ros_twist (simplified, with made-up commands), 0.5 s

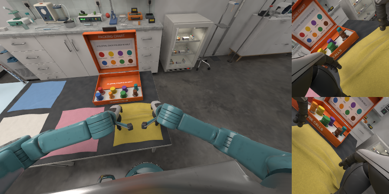R 396 -93 41, 1 0 -100, 100 0 1, 84, tips 15 -3 124, 21 96 127, 4 96 126. L 399 96 40, 1 0 -100, -100 0 -1, 84, tips 15 3 125, 22 -96 126, 4 -96 125. Base. Head -8 52. Camera 155 -10 525, 61 -9 -79, -14 -99 0

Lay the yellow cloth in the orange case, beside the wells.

right_twist: {linear: {x: -0.003, y: -0.002, z: -0.006}, angular: {x: 0.00, y: 0.00, z: 0.00}}
right_gripper: {position: 0.084}
right_thumb: {thumb_x: 0.000, thumb_y: 0.000, thumb_z: 0.000}
right_index: {index_x: 0.000, index_y: -0.002, index_z: 0.000}
right_middle: {middle_x: 0.000, middle_y: 0.000, middle_z: 0.000}
left_twist: {linear: {x: 0.002, y: -0.001, z: -0.004}, angular: {x: 0.00, y: 0.00, z: 0.00}}
left_gripper: {position: 0.084}
left_thumb: {thumb_x: 0.000, thumb_y: 0.000, thumb_z: 0.000}
left_index: {index_x: 0.000, index_y: 0.000, index_z: 0.000}
left_middle: {middle_x: 0.000, middle_y: 0.000, middle_z: 0.000}
cmd_vel: {linear: {x: 0.000, y: 0.000}, angular: {z: 0.000}}
head: {pan: 0.00, tilt: 0.00}
